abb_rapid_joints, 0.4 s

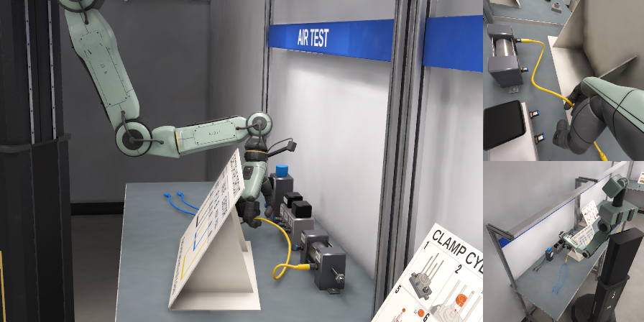R joints -23 14 88 -20 -108 127, 563 130 68, 24 26 -94, -24 -92 -32, 13, tips 22 34 129, 23 81 130, 8 52 92, -13 49 79. Torso joints 830. Base. Camera 1084 -1322 565, -37 91 -21, 92 38 3
MoveAbsJ [-23.3,14.5,88.2,-20.5,-107.5,127.0], vmax, fine, tool0;
g_MoveTo 13.5;
Set_thumb [22.2,34.3,128.9];
Set_index [22.8,81.5,130.5];
Set_middle [7.7,52.4,91.9];
Set_ring [-13.5,48.6,79.4];
Set_torso [830.3];
Set_base [0.0,0.0,0.0];

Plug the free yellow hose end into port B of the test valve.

MoveAbsJ [-24.0,15.8,90.0,-22.1,-112.2,119.4], vmax, fine, tool0;
g_MoveTo 12.3;
Set_thumb [22.3,34.3,128.9];
Set_index [22.8,78.8,130.1];
Set_middle [7.7,51.9,89.2];
Set_ring [-13.4,48.7,79.0];
